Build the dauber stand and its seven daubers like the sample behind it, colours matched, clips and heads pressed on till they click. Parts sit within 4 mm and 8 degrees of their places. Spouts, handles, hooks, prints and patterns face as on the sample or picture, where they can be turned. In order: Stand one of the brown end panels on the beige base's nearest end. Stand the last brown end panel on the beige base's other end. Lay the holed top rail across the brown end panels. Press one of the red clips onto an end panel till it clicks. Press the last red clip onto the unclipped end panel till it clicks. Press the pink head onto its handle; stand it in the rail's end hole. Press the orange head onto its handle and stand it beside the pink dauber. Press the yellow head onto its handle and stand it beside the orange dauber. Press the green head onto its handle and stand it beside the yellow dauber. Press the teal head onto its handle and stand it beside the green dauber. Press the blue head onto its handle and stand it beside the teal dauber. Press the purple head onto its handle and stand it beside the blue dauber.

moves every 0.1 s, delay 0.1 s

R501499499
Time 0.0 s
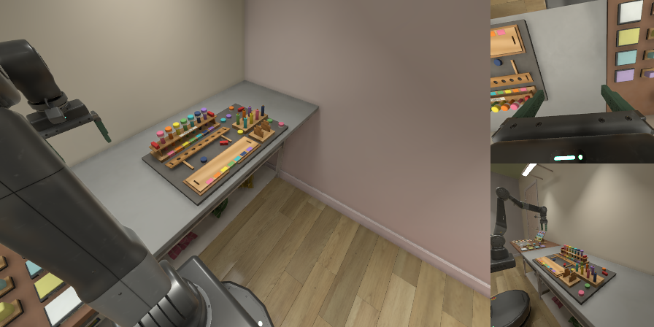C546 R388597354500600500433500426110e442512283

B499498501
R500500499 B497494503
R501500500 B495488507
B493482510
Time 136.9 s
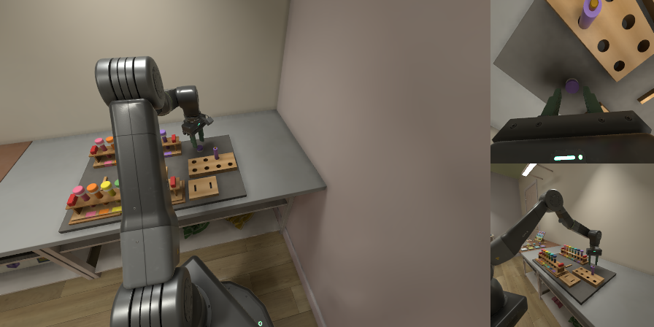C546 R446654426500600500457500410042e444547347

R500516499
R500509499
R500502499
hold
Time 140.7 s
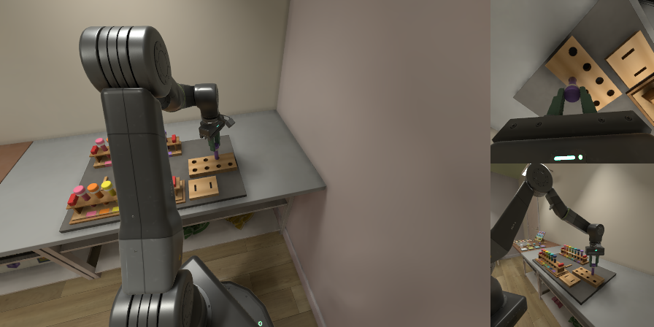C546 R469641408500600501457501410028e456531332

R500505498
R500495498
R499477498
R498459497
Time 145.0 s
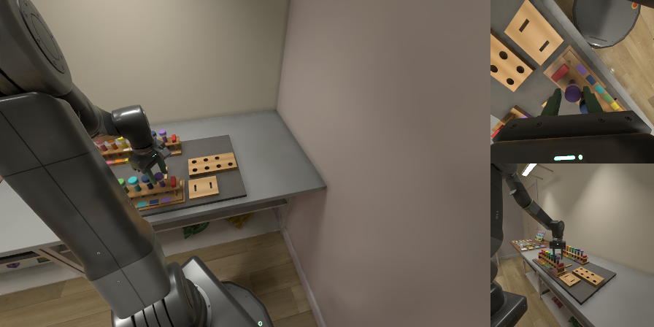C546 R425637362500600500459500409042e443515297

R500475500
R501460499
R501451498
R500451499
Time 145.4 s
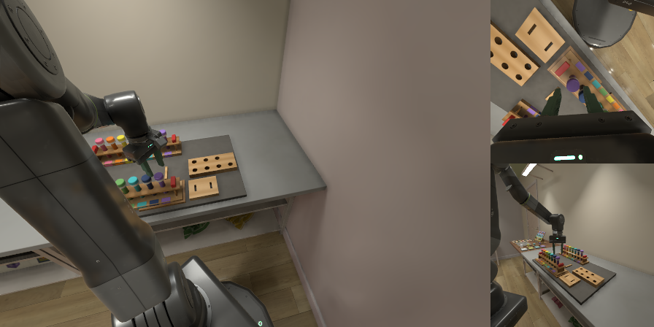C546 R425621362500600500459500409042e448512288

R500457499
R500470500
R500487500
hold
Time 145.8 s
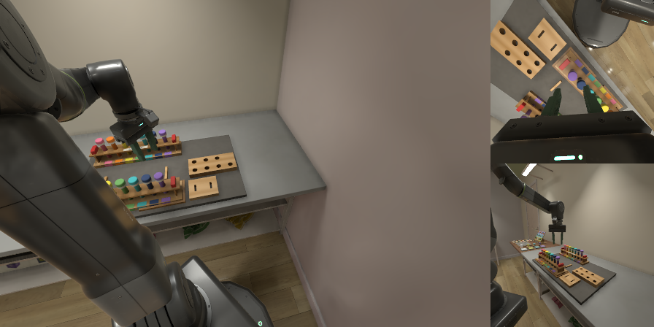C546 R425608363500600500459500409042e451511282

hold
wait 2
R500500500
hold
hold
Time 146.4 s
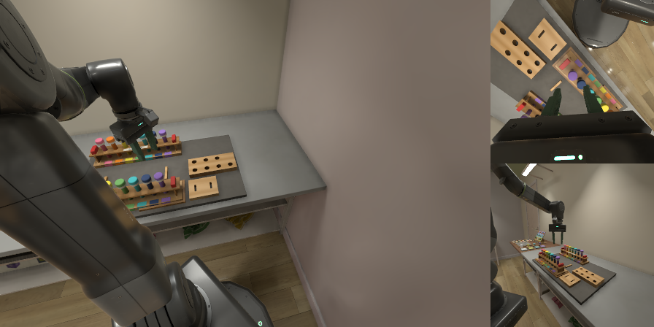C546 R425608363500600500459500409042e451511283

R500500499
hold
hold
hold
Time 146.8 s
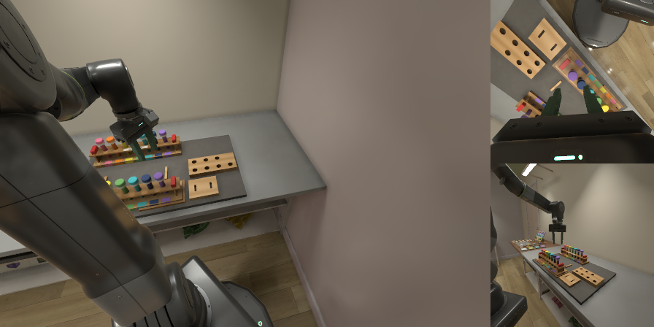C546 R425608363500600500459500409042e451511283

hold
hold
hold
hold
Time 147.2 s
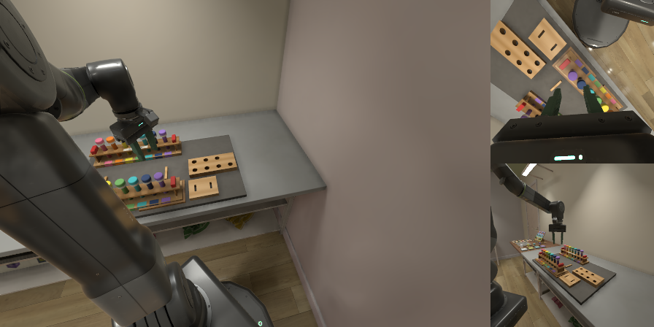C546 R425608363500600500459500409042e451511283

done
